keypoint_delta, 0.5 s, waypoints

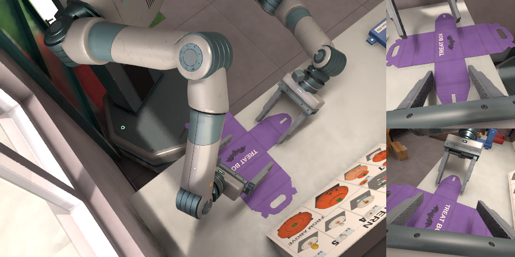R -10 1122 399, 51 58 64, 78 0 -62, 128. L 60 1183 493, -62 63 -47, -60 0 80, 83. Camera 1200, -13 91 39, 99 15 0

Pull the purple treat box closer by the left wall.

R500500500501499500499501498 L516479519505501496500501504
